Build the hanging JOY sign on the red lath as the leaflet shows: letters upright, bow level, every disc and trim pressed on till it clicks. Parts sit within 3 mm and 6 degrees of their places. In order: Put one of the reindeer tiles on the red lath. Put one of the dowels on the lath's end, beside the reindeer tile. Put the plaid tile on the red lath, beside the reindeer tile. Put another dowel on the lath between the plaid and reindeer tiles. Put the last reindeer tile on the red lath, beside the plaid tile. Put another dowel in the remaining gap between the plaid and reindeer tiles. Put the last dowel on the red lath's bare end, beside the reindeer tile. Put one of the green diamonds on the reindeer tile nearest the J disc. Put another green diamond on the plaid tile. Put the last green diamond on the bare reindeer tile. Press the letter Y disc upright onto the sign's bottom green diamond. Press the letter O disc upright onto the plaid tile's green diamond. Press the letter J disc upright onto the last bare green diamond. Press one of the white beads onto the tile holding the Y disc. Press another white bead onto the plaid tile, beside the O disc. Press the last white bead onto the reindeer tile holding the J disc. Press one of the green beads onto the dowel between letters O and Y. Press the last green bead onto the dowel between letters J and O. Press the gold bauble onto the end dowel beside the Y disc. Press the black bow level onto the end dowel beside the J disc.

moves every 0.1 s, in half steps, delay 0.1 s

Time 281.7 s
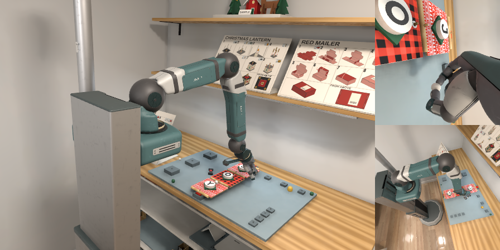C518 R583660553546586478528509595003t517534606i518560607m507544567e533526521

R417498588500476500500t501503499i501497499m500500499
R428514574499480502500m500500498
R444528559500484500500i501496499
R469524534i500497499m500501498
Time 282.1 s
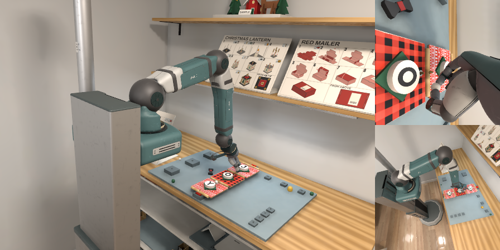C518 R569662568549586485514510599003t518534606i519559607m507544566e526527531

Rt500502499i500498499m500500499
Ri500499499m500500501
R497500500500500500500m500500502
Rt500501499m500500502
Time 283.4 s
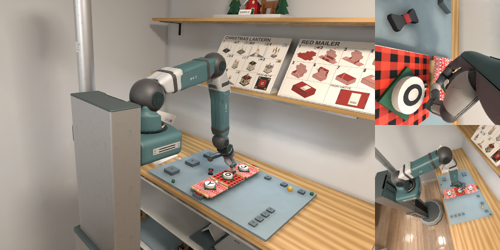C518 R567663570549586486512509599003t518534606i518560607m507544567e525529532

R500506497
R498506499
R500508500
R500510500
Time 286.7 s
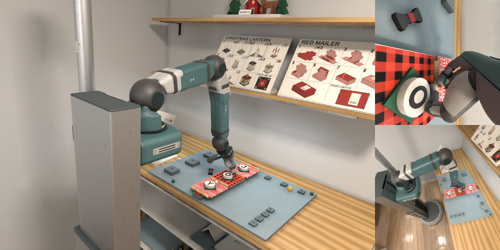C518 R567666571549586486512509599006t518531606i518562607m507544569e525531533

Ri500496500
Ri501496500
Rt500497500i500500501
Rt500502498i501496498m500501499
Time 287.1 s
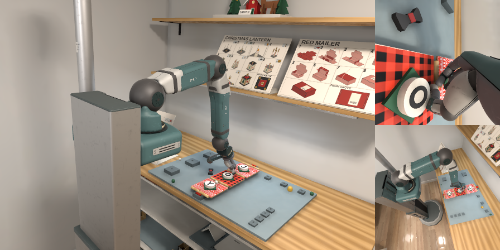C518 R567666571549586486512509599002t518534607i519559608m507543574e525531533

Rt500507495i501492495m500500497
Rt501509496i502491495m500500497
R500504500t500505498i501494497m500500497
R500508500m500500497
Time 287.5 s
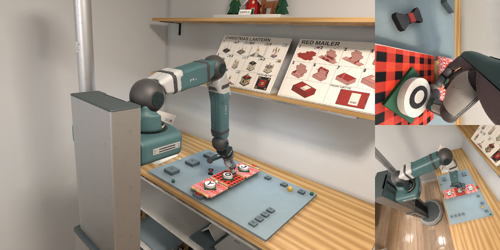C518 R567666571549586486512509599002t518534606i519558608m507543571e525531533

R500512500t500506498m500500497
R501516498t501507497i501492496m500500497
R503522500t502508496i502491495m500500497
R503524500t502510496i502490495m500500497
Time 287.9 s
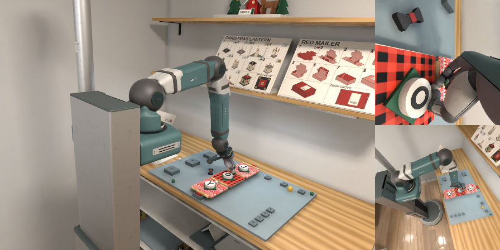C518 R567667571549586486512509599002t516534605i518558608m507544567e525532533

R503524500t502511495i502489494m500500497
Rt503512495i503487493
R503524500m500501498
hold
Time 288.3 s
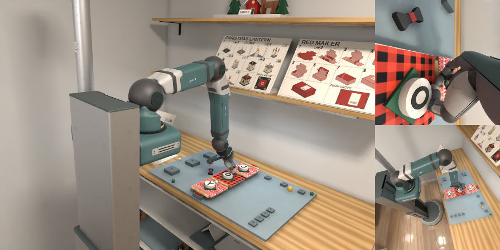C518 R567666571549586487513508599002t517533607i524557607m507544564e525532533

Rt502514493m500501499
Ri495493497
hold
R506520495t503507496i497497498
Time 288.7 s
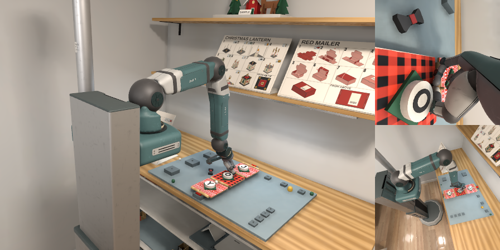C518 R565667571549586487512509599002t511533608i522555606m507545563e525533533

R511514495t503500500i503499500
R512508494t504497500i505501499
R512500494t503495500i504503500
R507494493t501495501i503505501
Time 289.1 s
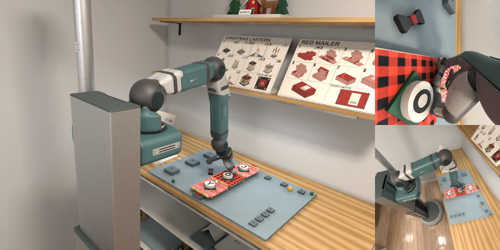C518 R566667571549586486512509599004t513531607i525555604m507545563e525532533

R505488493t501497500i503506501m500500501
R503482495t503499499i499508502m500499505
R504480498t503501499i494506502m500498507
R501486498m500499507
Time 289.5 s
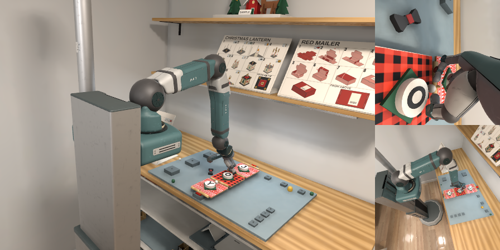C518 R567664571549586486512509599011t516528607i525563607m507543567e525529532

R501494498t502501499i495501501m499500506
hold
Ri497500500m500500503
hold
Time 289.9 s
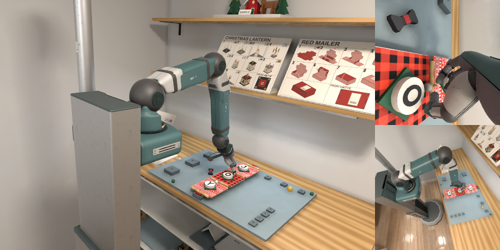C518 R567663571549586486512509599010t517529606i519565608m506543573e525528532

R500504500t500501500m500500501
R498512499
R497516500
R499514502
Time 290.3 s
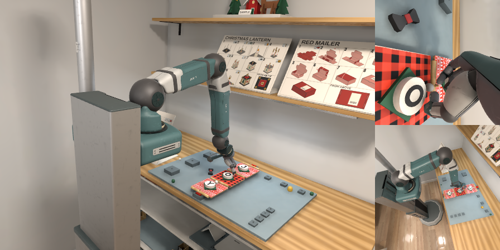C518 R567665571549586486512509599009t517529606i518565608m506543574e525530532

R500510500
hold
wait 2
Rt500504500i500495500
hold
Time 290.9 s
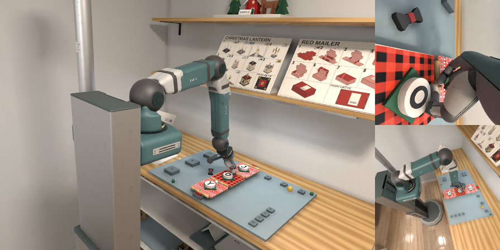C518 R567666571549586486512509599009t517530606i518564608m506543574e525531533

Rt501504500
Ri501495500
Rt501502500i501495500
Rt500498500i500495500
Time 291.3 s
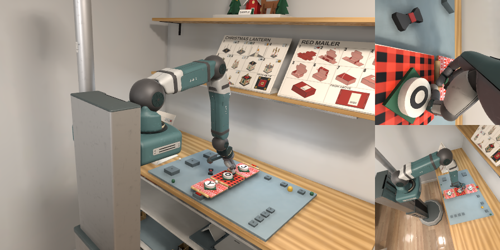C518 R567666571549586486512509599002t517534607i519558608m506543574e525531533

Rt500500499i500498499
Rt501506497i501494496m500500497
Rt501511494i502490493
Rt502511494i503489493m500500497
R500502500t502513494i503487493m500500497
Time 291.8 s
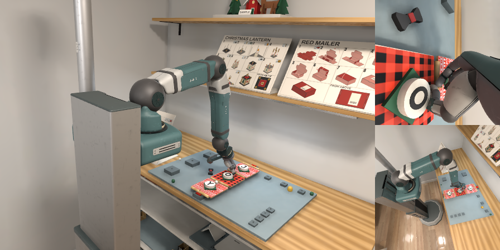C518 R567666571549586486512509599001t517534606i518558608m506543572e525531533

R498506499m500500497
R498510499m500500497
Ri503487492m500500497
hold
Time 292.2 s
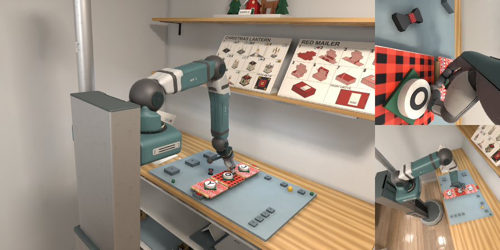C518 R567666571549586486512509599001t516534606i518557608m506543568e525531533

Rm500500497
hold
hold
R500504500m500501498
R500498500
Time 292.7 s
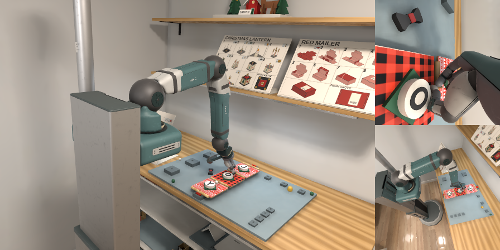C518 R567666571549586486512509599001t516534606i518557608m506544564e525531533

R501494498
R501490498t503511494i503489493m500501499
Ri503488493
Rt502513493i501487492
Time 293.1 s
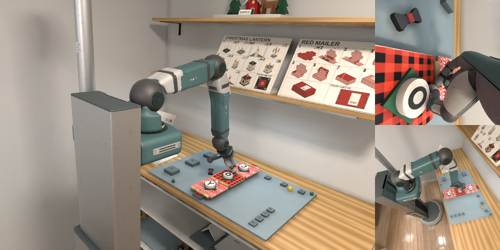C518 R567665571549586486512509599002t518534607i525557609m506545563e525530532

Ri496487491
R498500499t500507497i497494497
Rt501507497i500493497
R500498500t500500503i499500502m500498512
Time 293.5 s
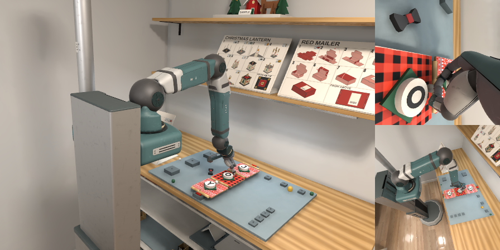C518 R567665571549586486512509599000t517541604i519551606m506545562e525530532

R500478500t501501503
R500462500t501502502
R500468500t501502499i501496498m500501502
Rt501506496i502492496m500500498
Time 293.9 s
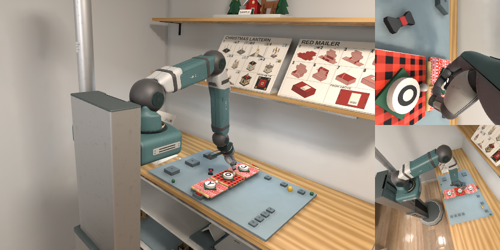C518 R567659571549586486512509599000t517541607i519552608m506543574e524525531

Rt501501498i501496498m500500497
Rt500501499m500500497
R500494500i498499499m500500498
R498476499t500494501i499506500m500500501
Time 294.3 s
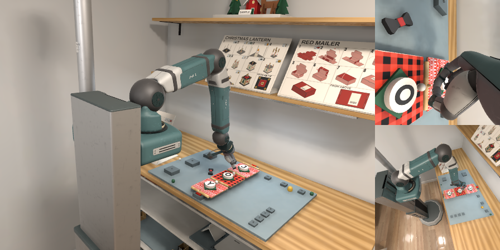C518 R567659571549586486512509599000t517540606i520551608m506543570e524524531

R500464500t499485501i498518501m500500503
R500474500t499481501i497521500m500500502
Rt499487499i497517500m500501503
Rt500492500
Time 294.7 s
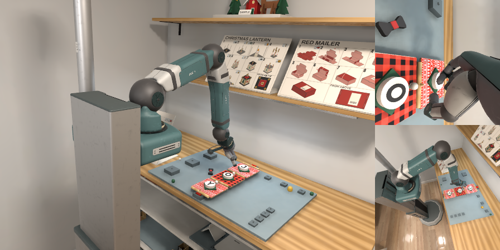C518 R566654571549586486512509599020t516523607i517572608m506543573e523520530

hold
hold
Rt500497505i499505507
Rt501488514i498515515
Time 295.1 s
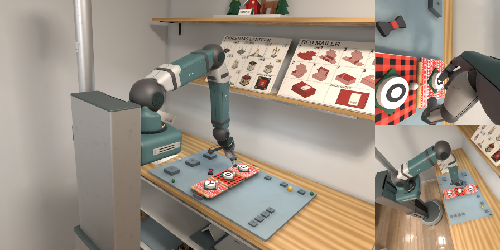C518 R567654571549586486512509599026t517519608i516576610m506544575e523520530

Rt502477516i499525515
Rt501473510i501523507
Rt498481503
Ri501505499
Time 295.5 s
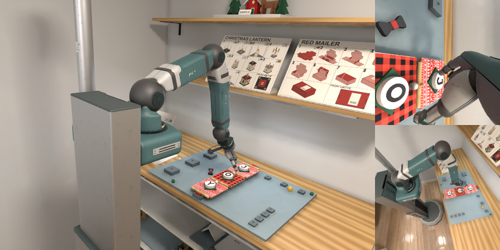C518 R567654571549586486512509599067t518491624i515603624m506544575e523520530

Rt498496499
hold
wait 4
R498496496502518518500t499509502i499492502
R494492491505538535500t499517502i499482502
